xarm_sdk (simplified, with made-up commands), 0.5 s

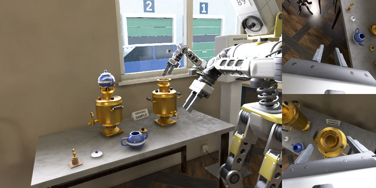R 359 -504 392, 44 -37 -82, -64 -77 0, 110. L 473 88 315, 59 -6 -81, -9 -100 0, 36. Base. Camera 817 823 565, -19 -96 -22, -98 20 -6
right.set_servo_cartesian([358.8, -503.8, 392.1, -179.8, -35.0, -40.0])
right.set_gripper_position(850)
left.set_servo_cartesian([472.7, 88.4, 315.1, 179.9, -36.1, -5.2])
left.set_gripper_position(281)
base.move(0.0, 0.0, 0.0)

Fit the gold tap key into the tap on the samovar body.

right.set_servo_cartesian([352.0, -498.0, 409.6, -179.8, -34.8, -40.0])
left.set_servo_cartesian([472.7, 88.3, 315.0, 179.8, -36.1, -5.2])
base.move(0.1, 0.0, 0.0)
